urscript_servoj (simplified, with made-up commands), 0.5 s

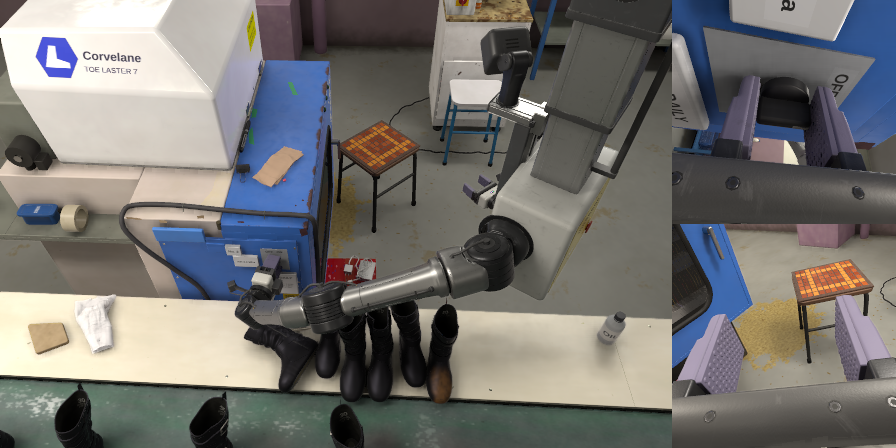R joints 37 60 -119 95 -57 -96 -30, 348 -459 800, 95 -31 0, -31 -95 0, 70. L joints 73 47 -123 52 36 74 -44, 607 359 965, 36 -93 0, 1 0 100, 36. Torso joints 414. Base. Camera -151 1012 2217, 42 -53 -74, -80 -60 -2
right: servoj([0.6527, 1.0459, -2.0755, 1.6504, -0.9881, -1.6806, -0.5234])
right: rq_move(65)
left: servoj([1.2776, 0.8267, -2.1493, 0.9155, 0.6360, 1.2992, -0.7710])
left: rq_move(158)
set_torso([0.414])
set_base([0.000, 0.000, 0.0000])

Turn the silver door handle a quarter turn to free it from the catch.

left: servoj([1.2799, 0.8271, -2.1514, 0.9168, 0.6387, 1.2998, -0.7428])
left: rq_move(115)
set_base([0.000, 0.000, -0.0002])
